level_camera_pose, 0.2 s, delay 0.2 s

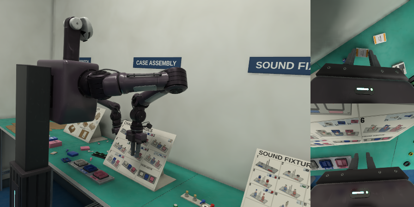R -73 401 1071, 0 100 0, 76 0 -65, 23. L -243 518 1636, 20 98 4, 22 0 -98, 40. Base. Camera 550, 1 12 99, 100 -8 0
R482600518500600500576500435023 L439630659520598504522500402040 B500500500

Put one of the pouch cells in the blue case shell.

L437616644521598502512500401037
